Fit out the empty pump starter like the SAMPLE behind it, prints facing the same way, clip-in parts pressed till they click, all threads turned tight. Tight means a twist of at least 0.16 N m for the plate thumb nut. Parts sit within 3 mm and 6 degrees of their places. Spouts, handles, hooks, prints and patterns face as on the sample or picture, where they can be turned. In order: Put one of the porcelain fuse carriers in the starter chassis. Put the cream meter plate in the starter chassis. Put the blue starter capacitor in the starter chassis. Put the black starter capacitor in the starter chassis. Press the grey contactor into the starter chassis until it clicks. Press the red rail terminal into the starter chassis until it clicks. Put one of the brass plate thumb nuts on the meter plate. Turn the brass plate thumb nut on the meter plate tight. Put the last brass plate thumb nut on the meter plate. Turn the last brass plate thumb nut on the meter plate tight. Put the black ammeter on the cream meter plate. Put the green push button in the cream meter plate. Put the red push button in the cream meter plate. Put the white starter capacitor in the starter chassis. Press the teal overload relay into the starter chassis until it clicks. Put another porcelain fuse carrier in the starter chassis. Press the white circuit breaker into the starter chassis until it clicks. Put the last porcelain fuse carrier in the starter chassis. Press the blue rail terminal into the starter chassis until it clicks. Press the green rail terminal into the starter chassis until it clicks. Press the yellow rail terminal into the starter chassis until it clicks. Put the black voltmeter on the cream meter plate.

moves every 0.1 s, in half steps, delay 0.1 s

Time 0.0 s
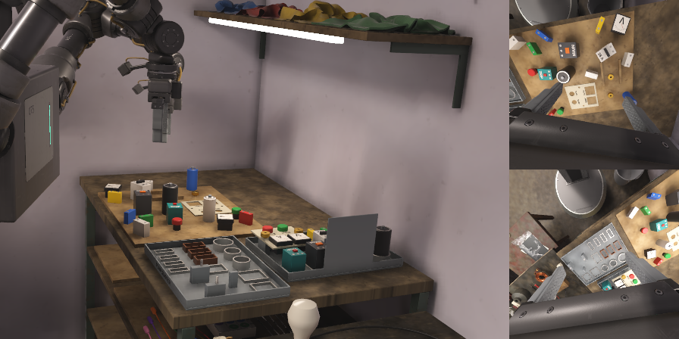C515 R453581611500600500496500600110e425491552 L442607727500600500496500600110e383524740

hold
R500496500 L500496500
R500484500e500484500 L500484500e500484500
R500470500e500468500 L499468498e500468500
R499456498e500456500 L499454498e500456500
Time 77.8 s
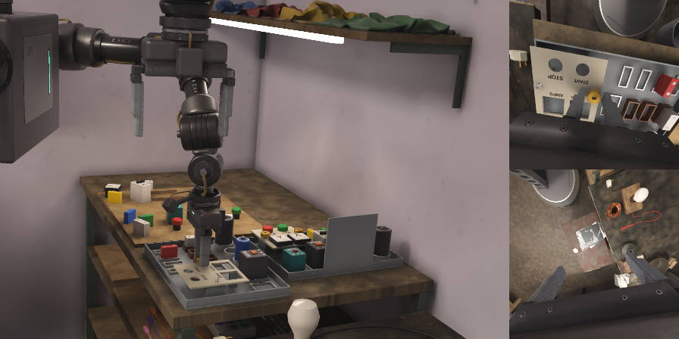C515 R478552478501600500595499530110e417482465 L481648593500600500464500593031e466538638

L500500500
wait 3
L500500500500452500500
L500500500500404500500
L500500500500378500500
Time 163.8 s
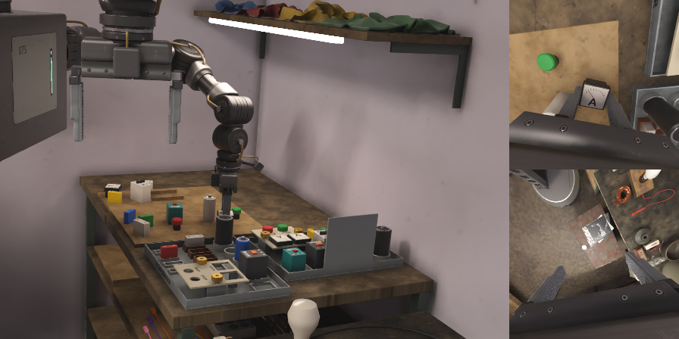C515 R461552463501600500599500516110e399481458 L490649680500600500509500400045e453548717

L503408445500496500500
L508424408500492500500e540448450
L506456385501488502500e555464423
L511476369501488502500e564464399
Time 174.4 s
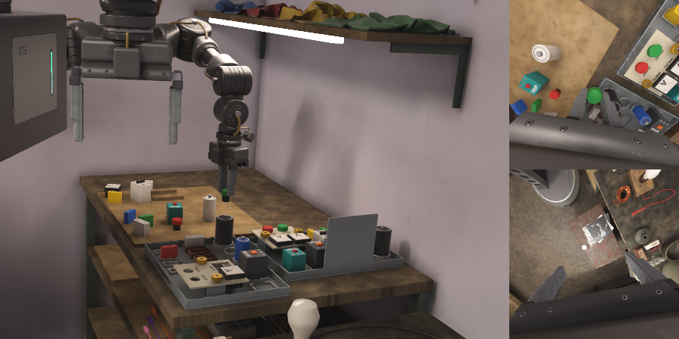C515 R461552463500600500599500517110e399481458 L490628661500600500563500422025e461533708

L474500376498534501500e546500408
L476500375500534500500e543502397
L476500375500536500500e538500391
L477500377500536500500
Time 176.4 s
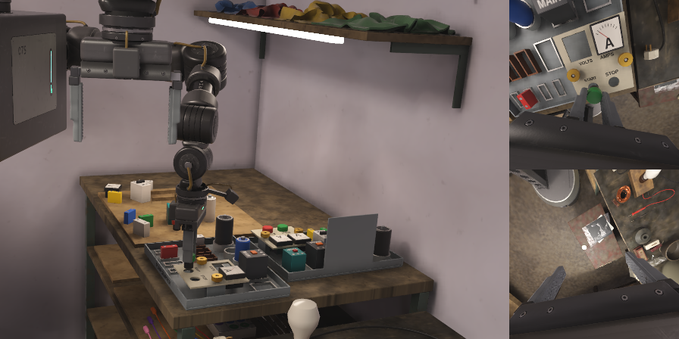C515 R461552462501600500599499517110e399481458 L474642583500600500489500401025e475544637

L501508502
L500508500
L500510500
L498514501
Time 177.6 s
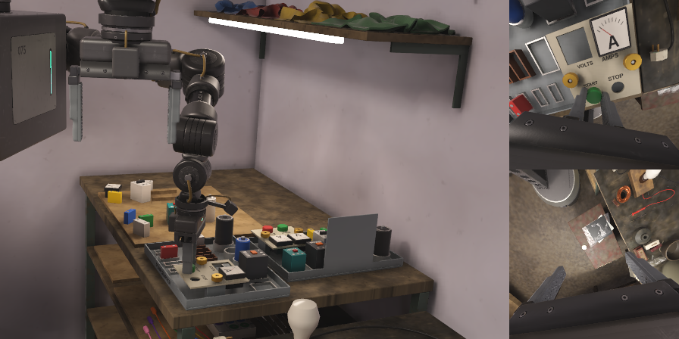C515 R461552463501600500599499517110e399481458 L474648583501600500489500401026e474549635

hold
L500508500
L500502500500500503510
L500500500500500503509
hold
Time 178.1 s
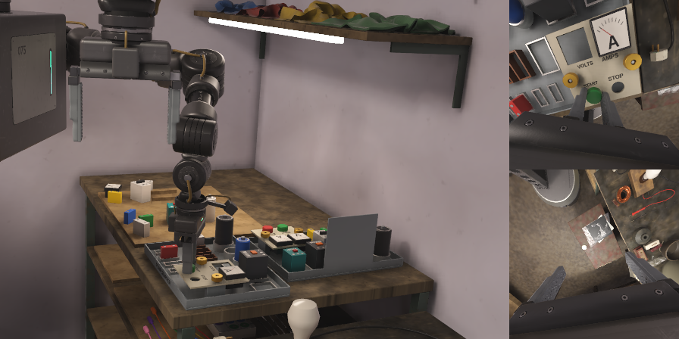C515 R461552463501600500599499517110e399481458 L474648583501600500489500401026e474549636

hold
L497498500
hold
L500498500
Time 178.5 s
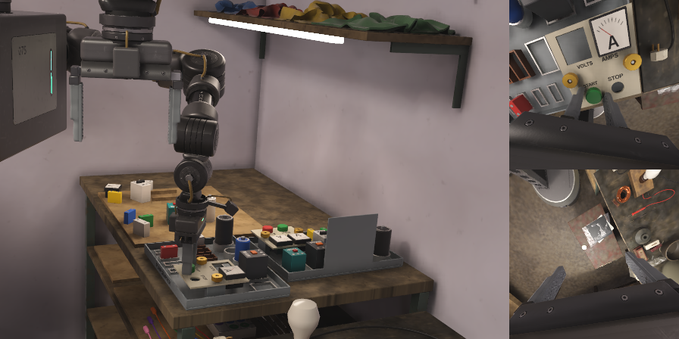C515 R461552463501600500599499517110e399481458 L475648583500600500489500401035e474549636

hold
L501496502
L500492500
L498486501
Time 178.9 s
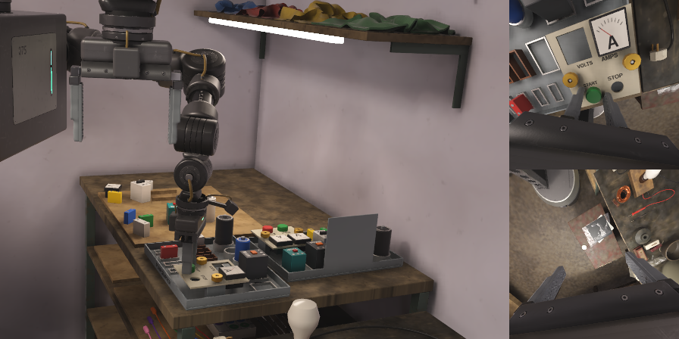C515 R461552463501600500599499517110e399481458 L475648583500600500489500401035e474548636

L498478501
L498472507
L497476522500502500500
L493488543500504500500
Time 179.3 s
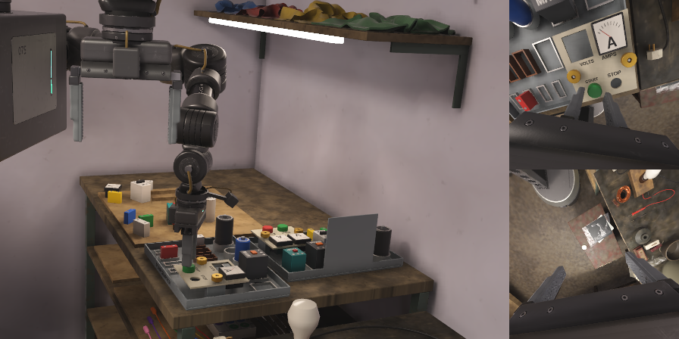C515 R461552463501600500599499517110e399481458 L474643584500600500489500401035e475546637

L487496572500508500500
L482500599500512500509e509484588
L480500616500514500500e506484601
L477500622500516500500
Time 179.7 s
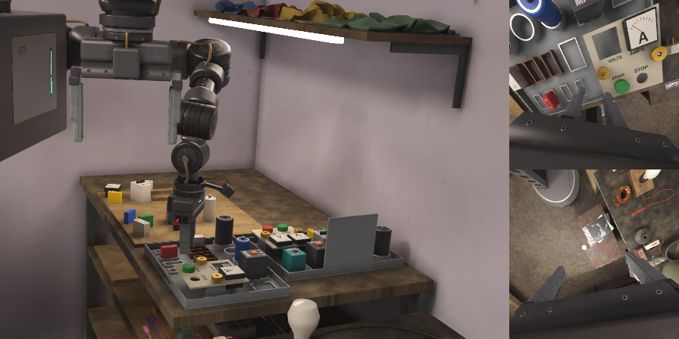C515 R461552462501600500599499516110e399481458 L471642600500600500483500402035e476543649

L476500624500516500500
L477500622500516500500
L477502622501514502500
L477504625501514502500
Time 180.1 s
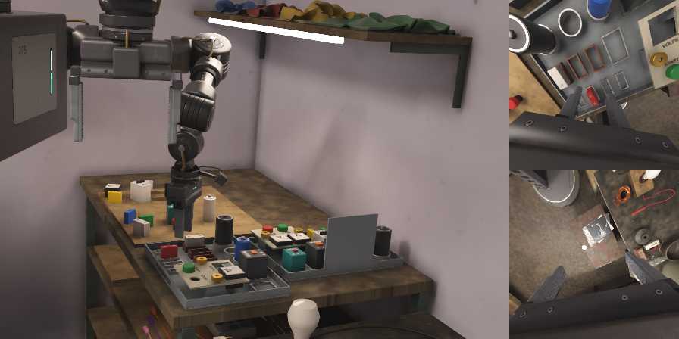C515 R461552463501600500599499517110e399481458 L467642625500600500472500404044e475541673

L477506622500516500500e460494620
L477508625500516500500e450494623
L477510622500514500500e437502623
L478508617500514500500e423516621
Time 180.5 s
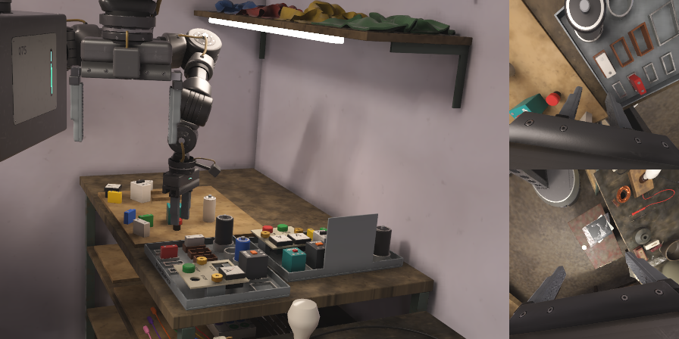C515 R461552463501600500599499517110e399481458 L462643647500600500463500407044e467541698

L480508603501512502500e425518607
L486506581503510500500
L491502552502506499500
L494502525
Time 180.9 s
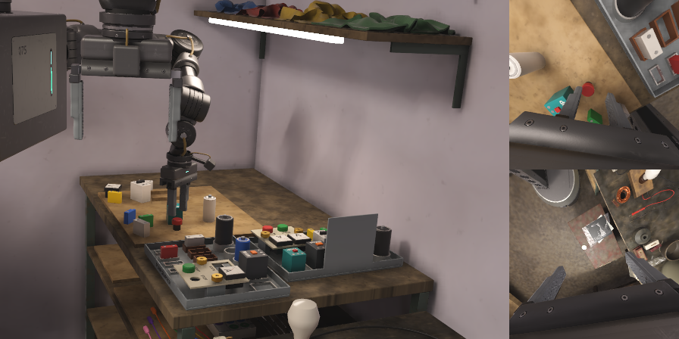C515 R461551463501600500599499517110e399481458 L458645669500600500454500411044e452543719

L498500507
hold
hold
hold
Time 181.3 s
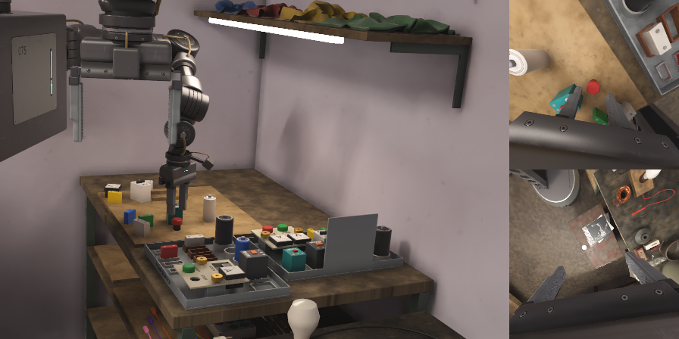C515 R461552462501600500599499516110e399481458 L458645671500600500454500411044e449543722

L501508502
L503520500500502500500
L503532500
L500538500
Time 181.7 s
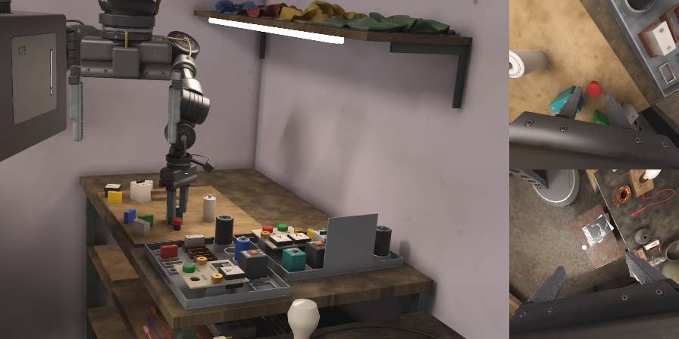C515 R461552463501600500599499517110e399481458 L458648671500600500453500412044e449544722

L500528500
L500514500500500500471
L500504500
hold
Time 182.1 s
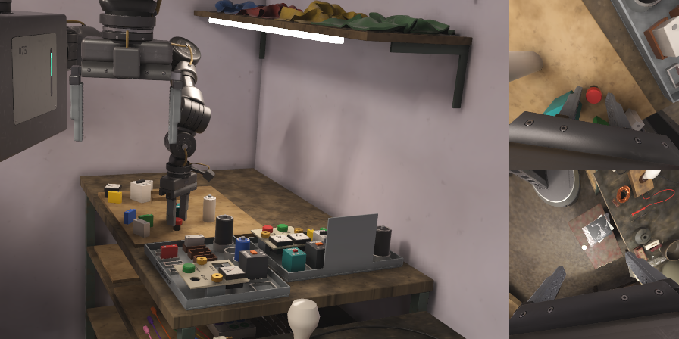C515 R461552463501600500599499517110e399481458 L458653671500600500453500412044e450548721

hold
hold
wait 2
L500496500
L500492500
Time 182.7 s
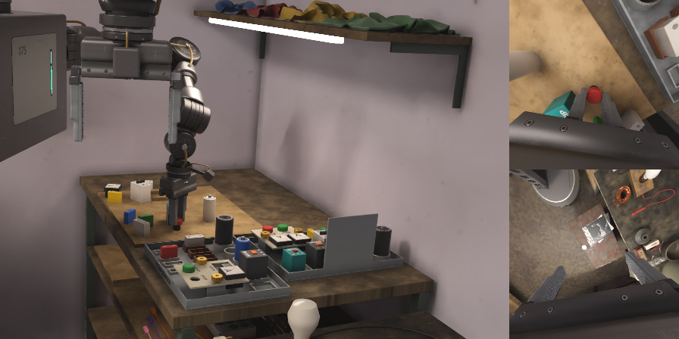C515 R461552463501600500599499517110e399481458 L458653671500600500453500412026e450548721

L501480494
L502468483
L509454456500506500500
L516448428501510502500e556464438
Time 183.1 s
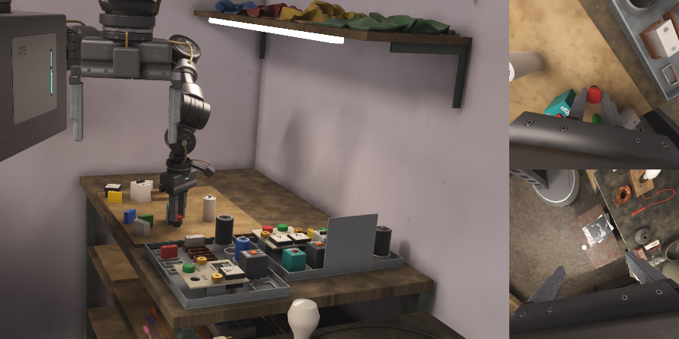C515 R461552463501600500599499517110e399481458 L458649670500600500453500412026e451546720

L522448396501512502500e574464406
L526458378500514500500e578470384
L527472367500516500500e572480370
L525484368500516500500
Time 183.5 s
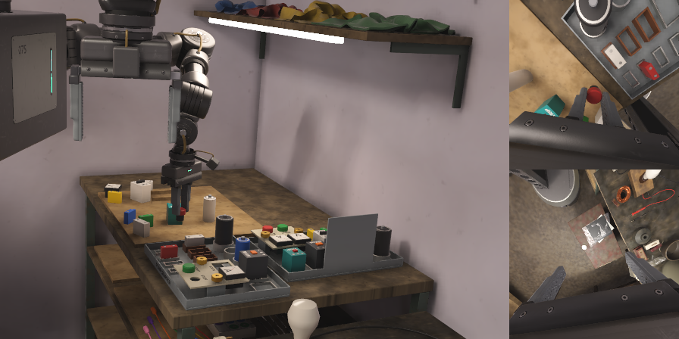C515 R461552463501600500599499516110e399481458 L463639651500600500446500416026e464540703

L527492367498516501500
L527500369498516501500
L527500367499516498500
L527500367499516498500e518500371
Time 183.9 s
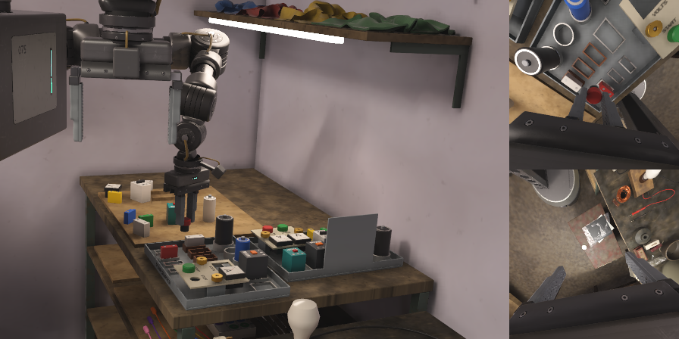C515 R461552463501600500599499516110e399481458 L468637627499600500438500421026e474539677

L527500367499516498500e509500373
L528498368500516500500e499502373
L525500371500516500500e490506374
L524504379499514498500e484504382
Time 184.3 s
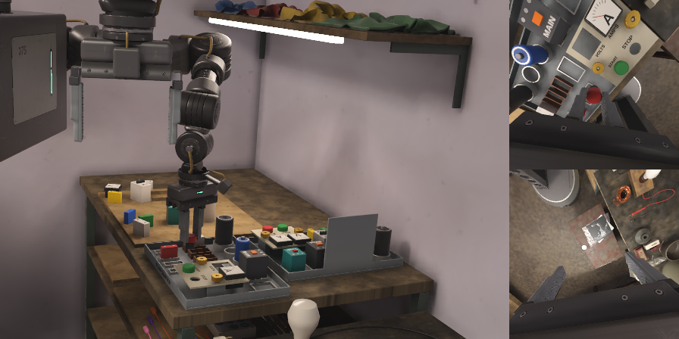C515 R461552463501600500599500517110e399481458 L473637600500600500430500429026e476540650

L520512400499512498500e481514402
L518520424499508498500e481520424
L510520457499504498500e488516454
L505516484
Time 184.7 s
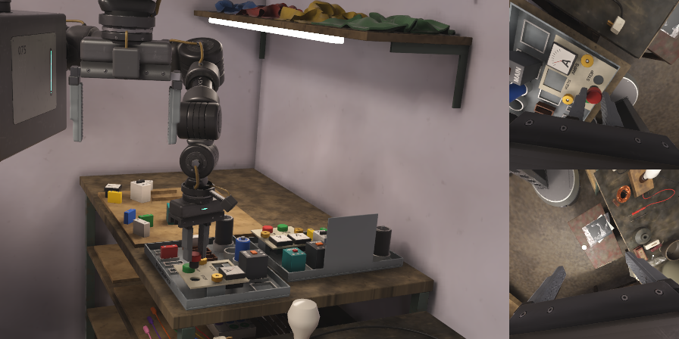C515 R461552462501600500599499516110e399481458 L478640575500600501423500436026e473542629

L502508499
hold
hold
L500500500500502500500
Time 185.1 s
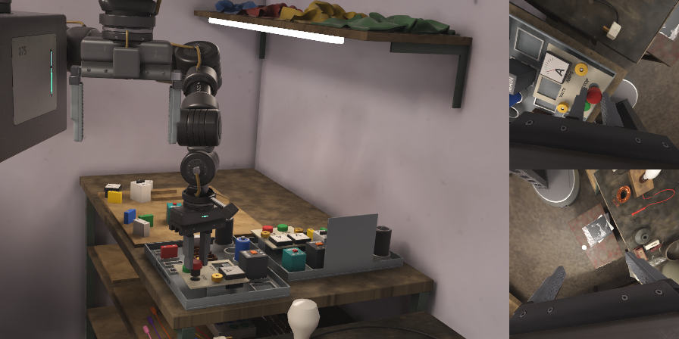C515 R461552463501600500599499517110e399481458 L479642573500600500422500437026e472543626

hold
hold
hold
hold
hold
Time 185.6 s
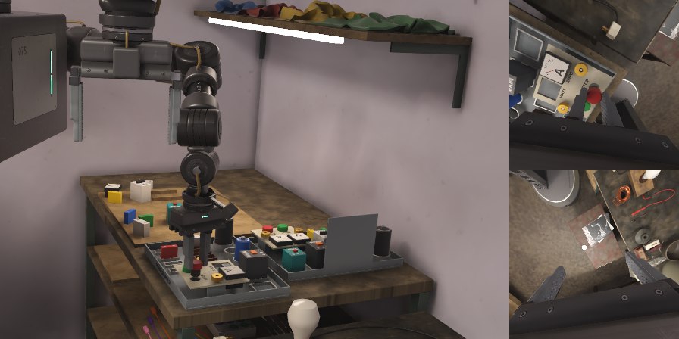C515 R461552463501600500599499517110e399481458 L479642573500600500422500438026e472543626

L500498503
hold
hold
L500500500
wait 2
L500504500
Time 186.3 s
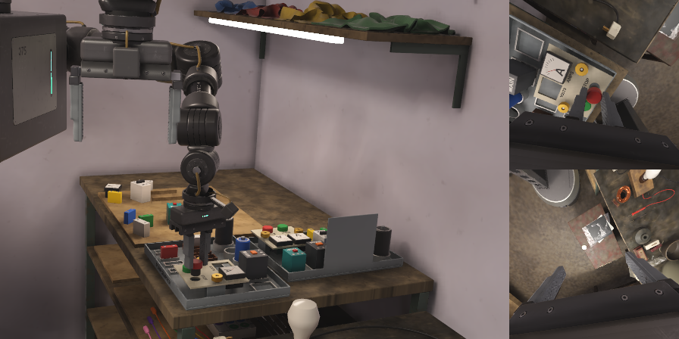C515 R461552463501600500599499517110e399481458 L479642573500600500422500437026e472543626

L500508500
L500510500
L500510500
L499508498
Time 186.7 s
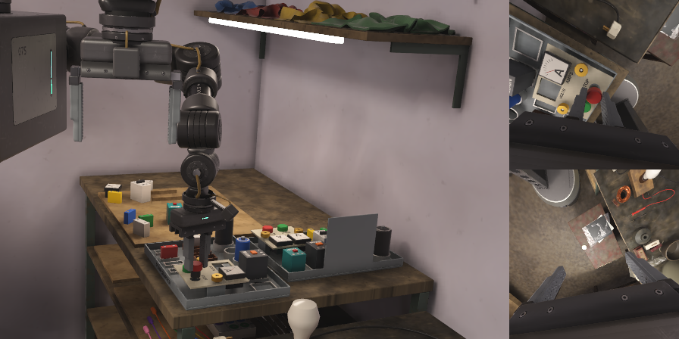C515 R461552463501600500599499517110e399481458 L479643573500600500422500438026e472544626

L499508498
L500512500
L500516500
L500520500
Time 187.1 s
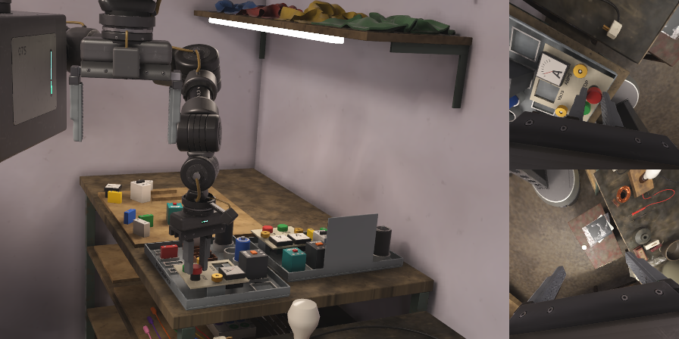C515 R461552463501600500599499517110e399481458 L479644573500600500422500438026e472546626

L500522500
L500522500
L500520500
L501516502
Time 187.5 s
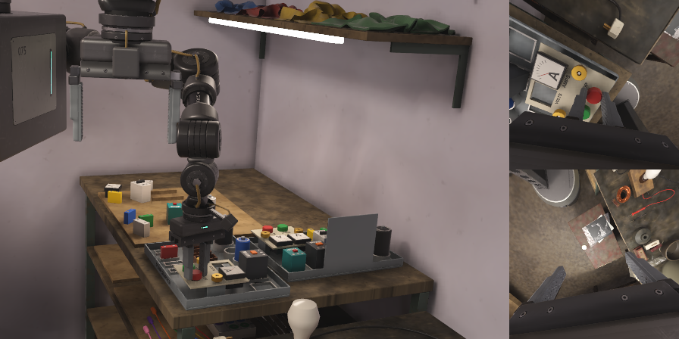C515 R461552463501600500599499517110e399481458 L479648573500600500422500437026e471548625

L500518503
hold
hold
hold
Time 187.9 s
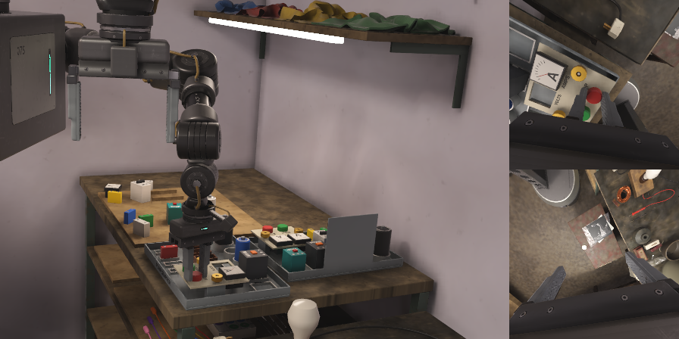C515 R461551463501600500599499516110e399481458 L479648573500600500422500437026e471548625

hold
hold
L498510501501500502500
L498502501501500502510
L498500501501500502509
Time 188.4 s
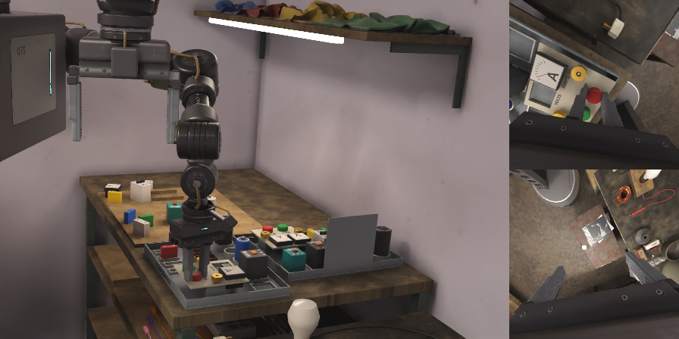C515 R461552463501600500599499517110e399481458 L479648573500600500422500437026e471548625

hold
L498498501
hold
hold
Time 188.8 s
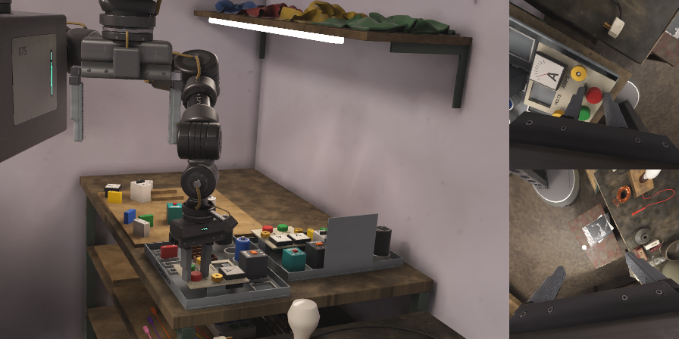C515 R461552463501600500599499517110e399481458 L479648573500600500422500437035e471548625

hold
L501498502
L500496500
L500488503
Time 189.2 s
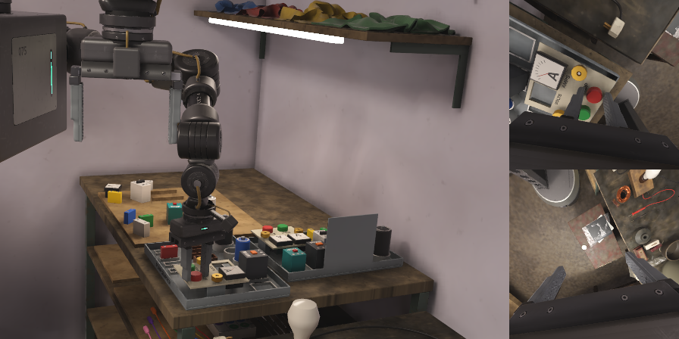C515 R461552463501600500599499517110e399481458 L479648573500600500422500437035e471548625

L499480506500498500500
L501460524500496500500
L501442547500492500500
L500440580500488500500
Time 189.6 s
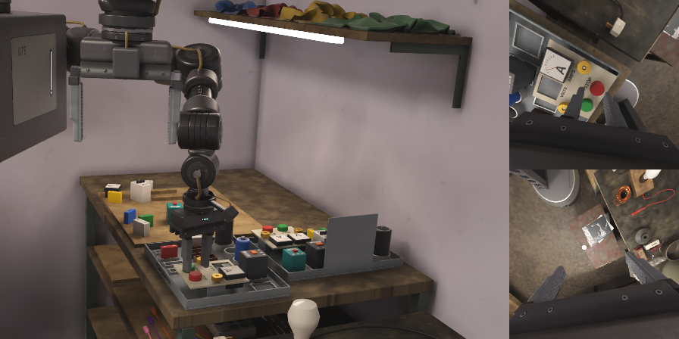C515 R461552462501600500599499517110e399481458 L479642576500600500423500436035e472545628

R500498503 L499450608500484500516
L500472626500480500500
L499490628498478501500
L499500631500478500500e499492628
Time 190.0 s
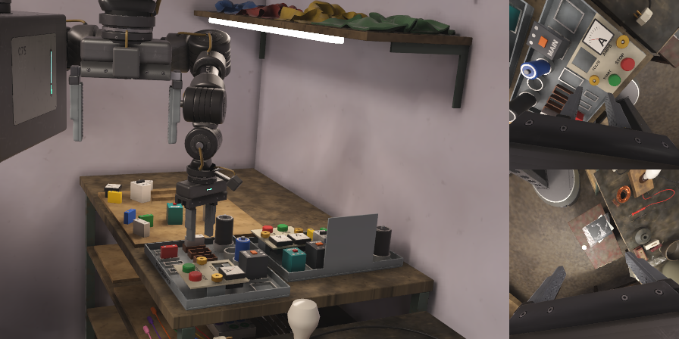C515 R461551463501600500599499517110e399481458 L479634598500600500431500427049e476537648

L499500631501480502500e490492623
L499500631501480502500e482490622
L499500631501480502500
L499500631500478500500
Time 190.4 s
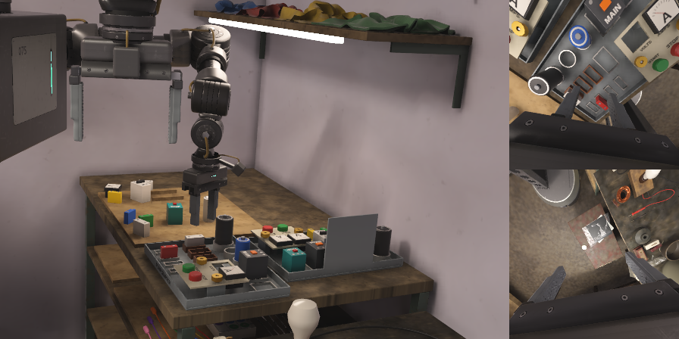C515 R461552462501600500599499516110e399481458 L479634624500600500443500418051e475536674

L501500630500478500500
L502500632500480500500
L499500628500480500500
L498500630501480502500e436496601
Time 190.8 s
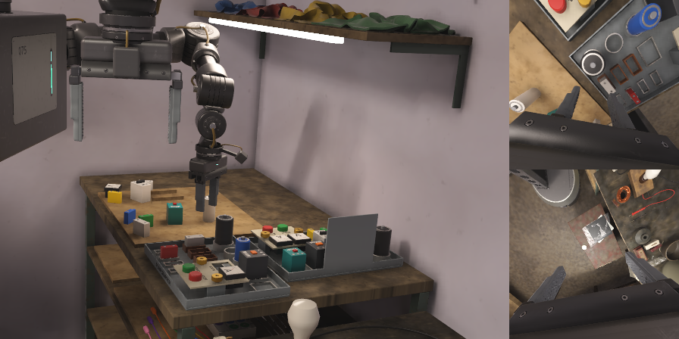C515 R461552463501600500599499517110e399481458 L479634651500600500455500410051e466536700

L499500631501478502500e431490595
L501500627500480500500
L500500626502480499500
L499500608502482499500
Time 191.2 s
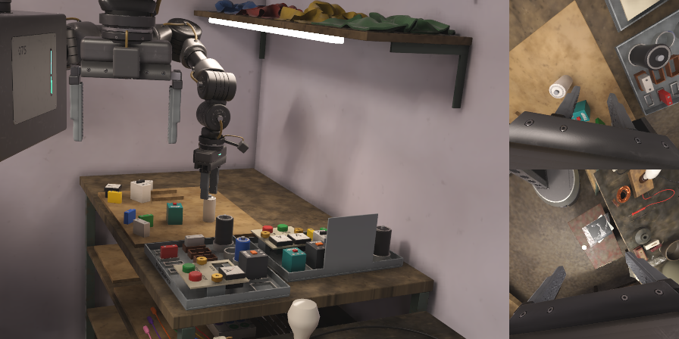C515 R461552463501600500599499516110e399481458 L479634677500600499469499405051e451535720

L501500587500486500500
L501500554500492500500
L501500527
L499500508503498500500
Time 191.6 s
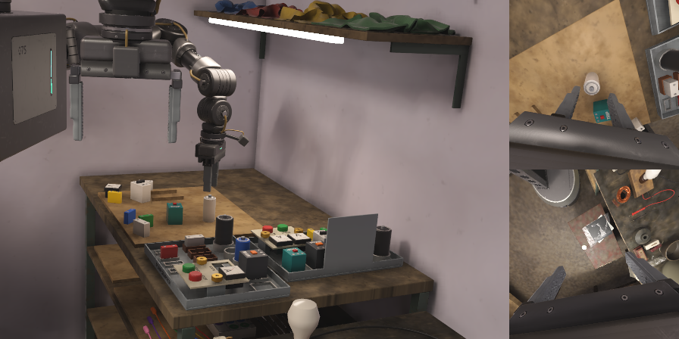C515 R461551463501600500599499517110e399481458 L478634692500600499477499403051e440536730

hold
hold
hold
L501506502
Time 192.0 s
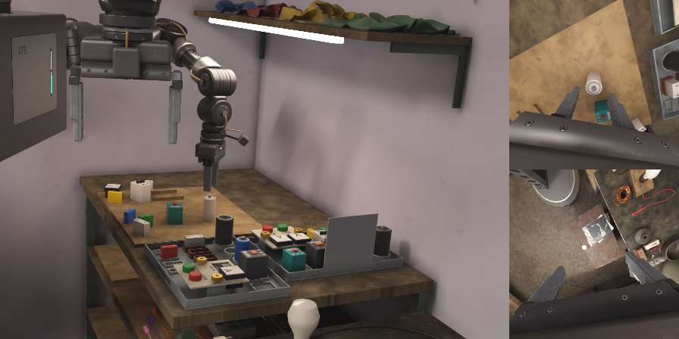C515 R461552463501600500599499516110e399481458 L478634693500600500478500402051e440536730

L501516502
L500536500
L500552500
L500554500
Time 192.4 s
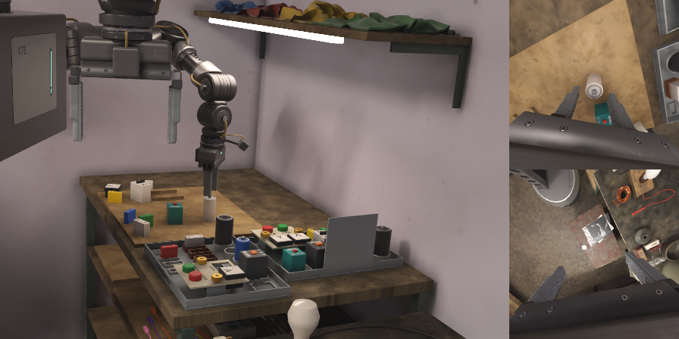C515 R461552463501600500599499517110e399481458 L478639694500600500478500402051e441538730

L501544502
L500526500499500498500
L499512498499500498471
hold
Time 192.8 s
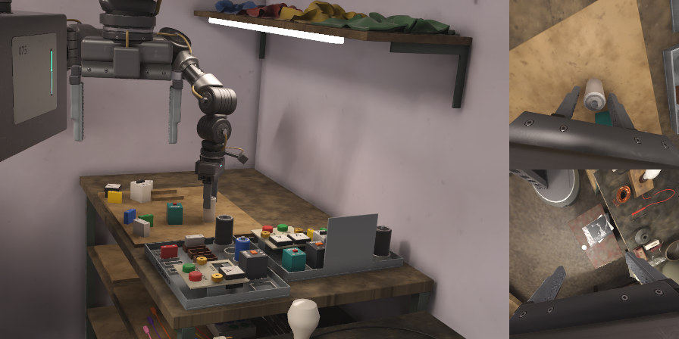C515 R461552463501600500599500517110e399481458 L479647694500600500478500402051e443542728

hold
L500500500
hold
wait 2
L501494502e502488499
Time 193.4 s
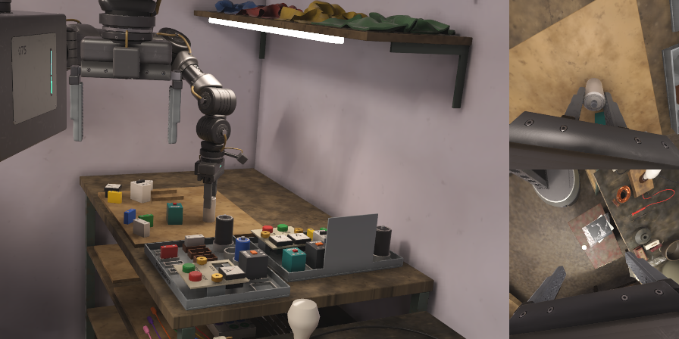C515 R461552463501600500599499517110e399481458 L478647694500600500478500402033e442543729

L500482500e503484500
L503456490500502500500
L504430479500504500500
L513410455500508500500
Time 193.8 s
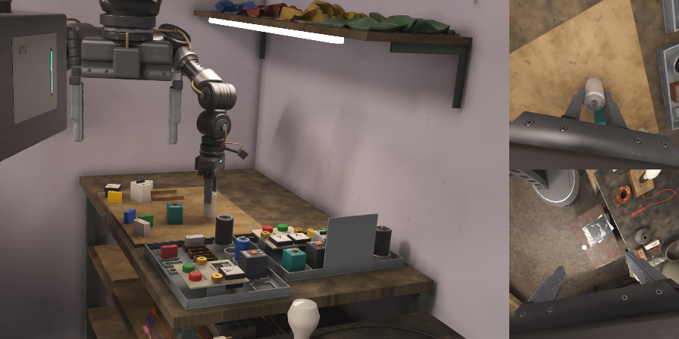C515 R461552463500600500599500517110e399481458 L479643693500600500478500403033e442540729

L522406426500514500500
L531424399501518502500
L536448382501522502500e574460416
L536476375501524502500
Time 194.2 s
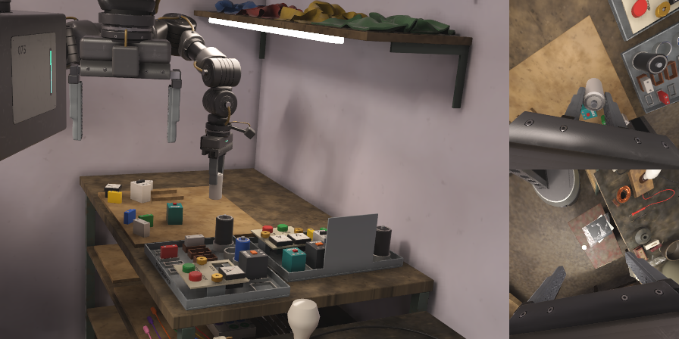C515 R461551463501600500599499516110e399481458 L484624677500600500468500405033e448531723

L538490374500524500500
L535498373498522501500
L536500375497522500500
L533508385499522498500
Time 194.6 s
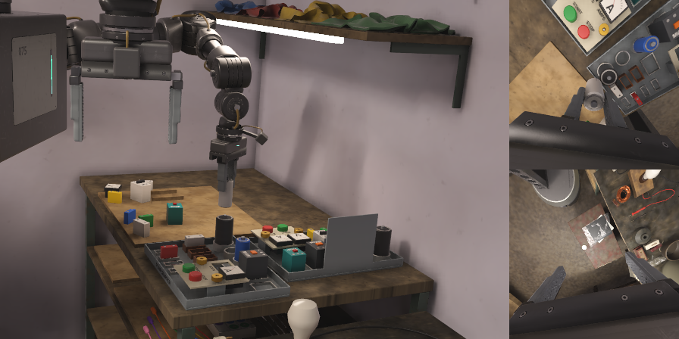C515 R461552463501600500599500517110e399481458 L491622651499600500453500412033e464528702

L530520397499520498500
L522542426500514500500e529522423
L514562452500508500500
L506572481
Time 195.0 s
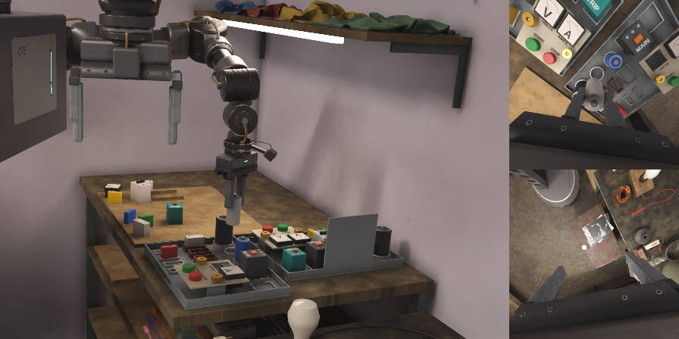C515 R461552462501600500599499517110e399481458 L496627633499600500443500418033e472531682

L502570496499502498500
L500550503
L498526501
L500508500
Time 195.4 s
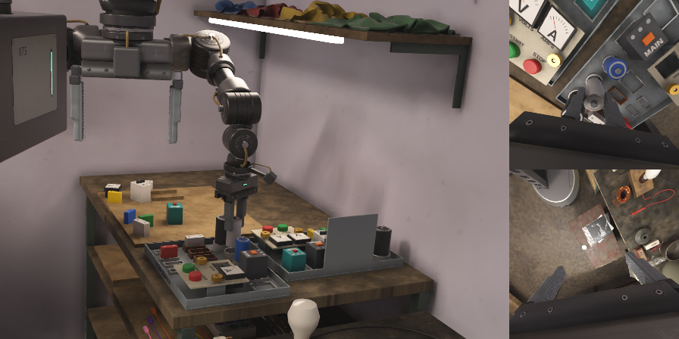C515 R461551463501600500599500517110e399481458 L497641631500600500441500419033e474540678

L500502500
hold
hold
L498504501
L498508501
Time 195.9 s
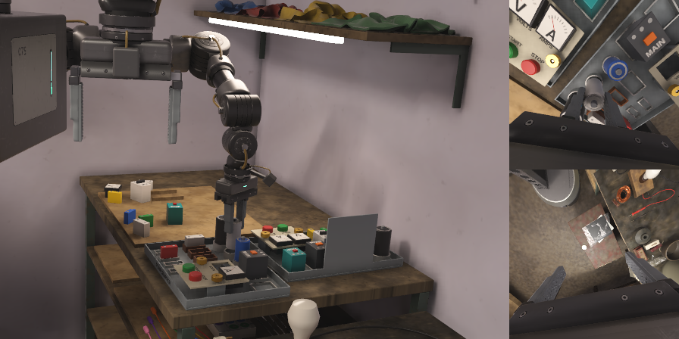C515 R461552463501600500599499517110e399481458 L497641631500600500441500419033e474541678

L498508501
L500506500
L500508500
L500510500
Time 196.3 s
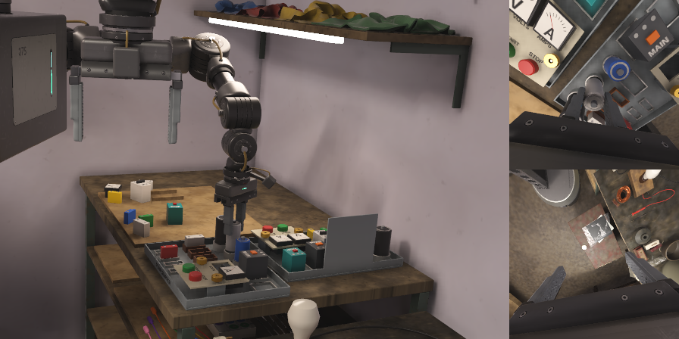C515 R461552463501600500599499517110e399481458 L497643631500600500441500419033e474542678

L500514500
L498518501
L498522501
L498524501
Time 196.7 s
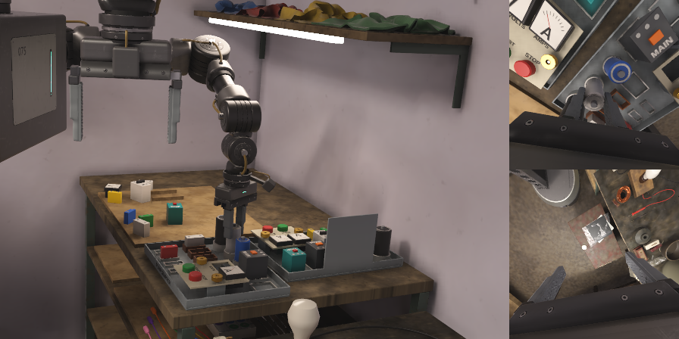C515 R461551463501600500599499517110e399481458 L497645631500600500441500419033e474543677

L498524501
L500524503
L500526503
L498530504
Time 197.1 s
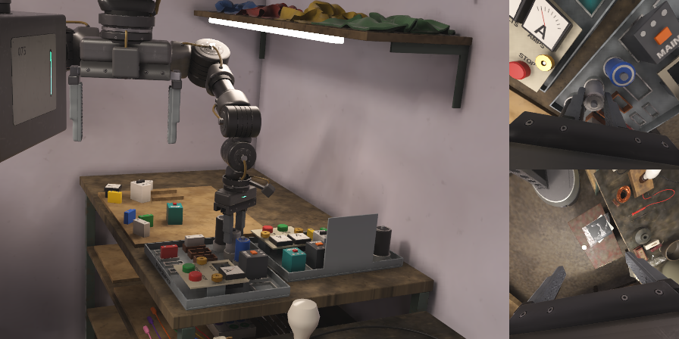C515 R461552463501600500599499517110e399481458 L497648631500600500441500419033e474546677

L498536504
L498542504
hold
hold
